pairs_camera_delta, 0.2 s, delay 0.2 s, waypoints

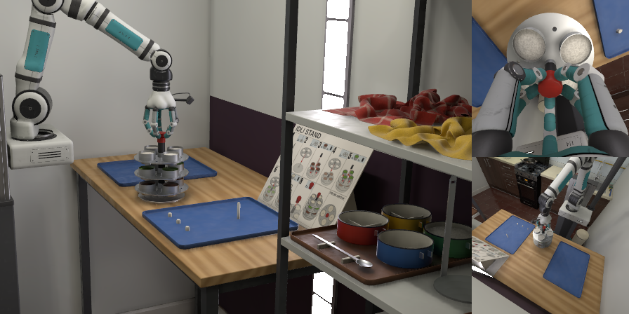R -256 -82 2291, -2 97 24, -81 12 -57, 32, tips 0 -23 146, 22 -7 146, 13 19 146, -15 19 146, -23 -8 146. Base. Camera 707, 2 -97 -24

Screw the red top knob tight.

position x=+0 y=+0 z=+0 rotation rx=-0.3 ry=+11.3 rz=+2.3 grip=+2 thumb thumb_x=+0 thumb_y=-1 thumb_z=+0 index index_x=+1 index_y=+0 index_z=+0 middle middle_x=+0 middle_y=+1 middle_z=+0 ring ring_x=+0 ring_y=+1 ring_z=+0 little little_x=-1 little_y=+0 little_z=+0 | base forward=+0 left=+0 turn_left=+0.0
